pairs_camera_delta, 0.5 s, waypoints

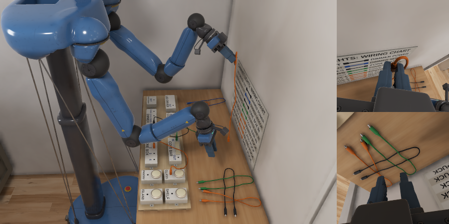R 191 172 1221, 30 80 52, 38 -60 71, 25. L 280 -233 1219, 72 69 4, -37 43 -82, 9. Base. Camera 1059, 1 -80 -60

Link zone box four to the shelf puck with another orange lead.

R: position x=+0 y=+0 z=+0 rotation rx=+0.1 ry=+0.0 rz=+0.0 | L: position x=-1 y=+94 z=-75 rotation rx=+8.1 ry=-3.8 rz=-1.1 grip=-9 | base forward=+0 left=+0 turn_left=+0.0
